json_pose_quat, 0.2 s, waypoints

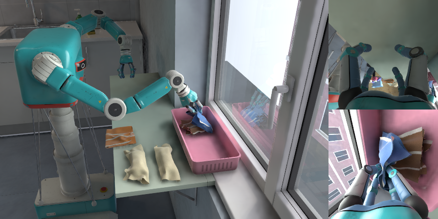R 687 -278 91, 55 3 -84, -63 68 -39, 4, tips 0 -10 125, 7 0 128, 0 8 127, -8 0 127. L 371 246 89, -1 -35 -94, 85 49 -19, 69, tips 0 41 123, 42 0 123, 0 -41 123, -41 0 123. Base. Camera 352 -1494 768, 12 88 -47, 99 -14 -1
{"right": {"position": [0.687, -0.278, 0.091], "rotation": [0.268, -0.389, 0.876, -0.103], "gripper": 0.004, "thumb": [0.000, -0.010, 0.125], "index": [0.007, 0.000, 0.128], "middle": [0.000, 0.008, 0.127], "ring": [-0.008, 0.000, 0.127]}, "left": {"position": [0.371, 0.246, 0.089], "rotation": [0.083, 0.478, 0.860, -0.156], "gripper": 0.069, "thumb": [0.000, 0.041, 0.123], "index": [0.042, 0.000, 0.123], "middle": [0.000, -0.041, 0.123], "ring": [-0.041, 0.000, 0.123]}, "base": [0.000, 0.000, 0.000]}

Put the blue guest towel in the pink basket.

{"right": {"position": [0.682, -0.278, 0.082], "rotation": [0.255, -0.390, 0.879, -0.098], "gripper": 0.000, "thumb": [0.000, 0.021, 0.100], "index": [-0.039, 0.000, 0.086], "middle": [0.000, -0.033, 0.086], "ring": [0.037, 0.000, 0.086]}, "left": {"gripper": 0.070, "middle": [0.000, -0.042, 0.123], "ring": [-0.042, 0.000, 0.123]}}
